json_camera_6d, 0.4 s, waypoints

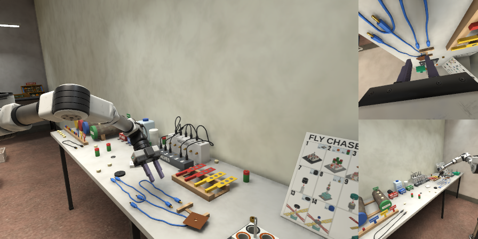R -88 223 901, 47 79 -39, 78 -17 60, 34. Base. Camera 504, -4 -97 -22
{"arm": {"position": [-0.088, 0.223, 0.901], "rotation": [-0.411, 0.587, 0.698, 0.782, -0.166, 0.600], "gripper": 0.034}, "base": [0.000, 0.000, 0.000]}

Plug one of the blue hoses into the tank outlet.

{"arm": {"position": [-0.083, 0.238, 0.898], "rotation": [-0.412, 0.589, 0.695, 0.780, -0.165, 0.603], "gripper": 0.034}, "base": [0.000, 0.000, 0.000]}
